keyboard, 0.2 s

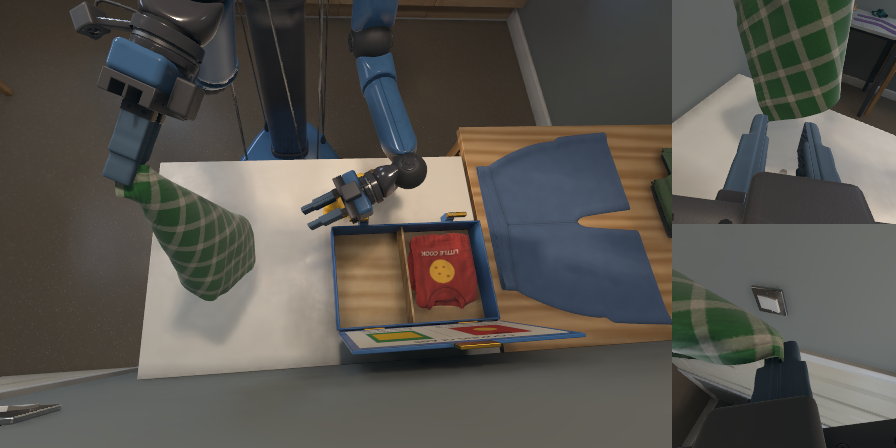R -205 347 170, -37 43 -83, 2 -88 -47, 2. L -3 674 238, -89 24 -39, -40 0 92, 27. Base. Camera 947, 7 95 31, 100 -7 0

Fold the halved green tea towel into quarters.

R> x2
